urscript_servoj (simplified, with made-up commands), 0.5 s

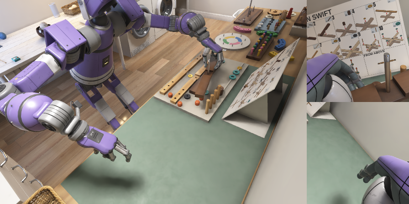R joints 83 82 -46 99 93 -62 -11, 511 -396 173, 0 0 -100, 91 41 0, 96, tips 15 -12 123, 24 105 124, 6 106 125, -10 40 66. L joints 72 59 -32 114 53 -77 57, 555 263 153, 7 -26 -96, -97 -24 -1, 34, tips 15 -23 124, 25 -71 125, 7 -71 125, -10 -43 55. Torso joints 387. Base. Camera 876 -542 736, -49 52 -70, 79 61 -10
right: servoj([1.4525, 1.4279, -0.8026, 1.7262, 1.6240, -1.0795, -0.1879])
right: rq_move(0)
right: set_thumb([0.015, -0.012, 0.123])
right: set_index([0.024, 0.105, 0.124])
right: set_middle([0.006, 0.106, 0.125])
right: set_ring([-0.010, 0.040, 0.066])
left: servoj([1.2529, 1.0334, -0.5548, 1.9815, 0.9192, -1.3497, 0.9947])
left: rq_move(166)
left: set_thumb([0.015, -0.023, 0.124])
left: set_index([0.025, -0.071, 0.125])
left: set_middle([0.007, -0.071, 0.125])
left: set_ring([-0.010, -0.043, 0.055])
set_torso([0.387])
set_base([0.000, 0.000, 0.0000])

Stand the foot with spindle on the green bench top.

right: servoj([1.4518, 1.4289, -0.8026, 1.7260, 1.6257, -1.0781, -0.1891])
right: set_middle([0.005, 0.106, 0.125])
left: servoj([1.3666, 0.7356, -0.7426, 2.1331, 0.6405, -1.6628, 1.3672])
left: rq_move(205)
left: set_thumb([0.021, -0.063, 0.107])
left: set_index([0.022, -0.050, 0.118])
left: set_middle([0.005, -0.052, 0.117])
